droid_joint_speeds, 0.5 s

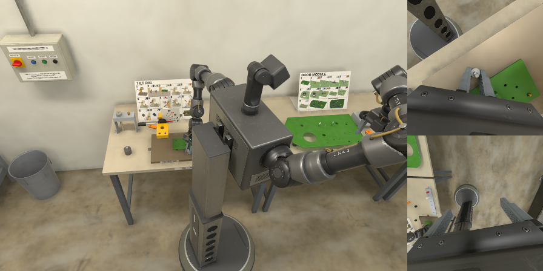R joints -23 147 57 110 -84 53 153, 409 -285 652, 0 0 -100, 0 -100 0, 110. L joints 18 76 -122 116 -3 -28 -53, -57 420 39, -30 -17 -94, -48 88 0, 18. Torso joints 916. Base. Camera -437 -649 1341, 29 64 -71, 92 -39 3

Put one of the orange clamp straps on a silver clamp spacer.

[0.00, 0.00, 0.00, 0.00, 0.00, 0.00, 0.00, 0.00, 0.01, 0.00, 0.00, 0.01, -0.02, 0.00, 0.01, 0.73, 0.000, 0.000, 0.000, 0.000]
